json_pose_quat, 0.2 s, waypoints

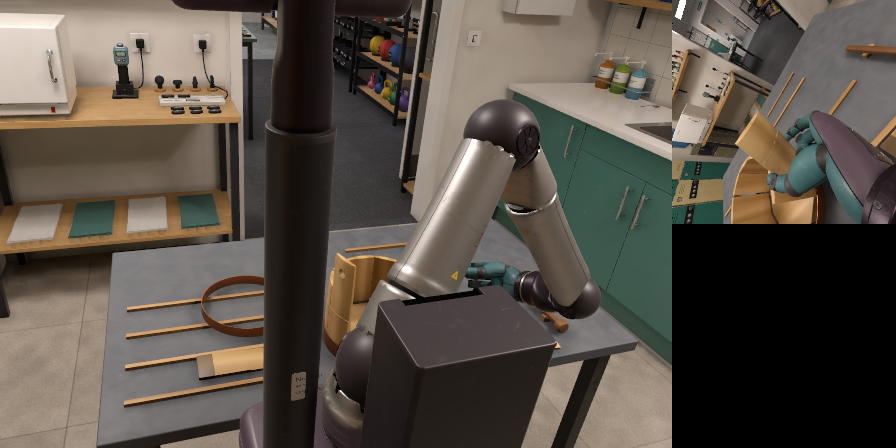R 347 -291 167, 55 82 -13, 72 -55 -42, 35, tips 15 13 124, 14 81 125, 6 45 63, -10 43 56, -22 42 51. Base. Camera -422 251 729, 83 -30 -47, -31 -95 7
{"arm": {"position": [0.347, -0.291, 0.167], "rotation": [0.430, -0.722, -0.202, -0.503], "gripper": 0.035, "thumb": [0.015, 0.013, 0.124], "index": [0.014, 0.081, 0.125], "middle": [0.006, 0.045, 0.063], "ring": [-0.010, 0.043, 0.056], "little": [-0.022, 0.042, 0.051]}, "base": [0.000, 0.000, 0.000]}

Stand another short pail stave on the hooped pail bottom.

{"arm": {"position": [0.295, -0.252, 0.131], "rotation": [0.283, -0.758, -0.235, -0.539], "gripper": 0.020, "thumb": [0.016, 0.025, 0.124], "index": [0.016, 0.068, 0.124], "little": [-0.021, 0.041, 0.053]}}
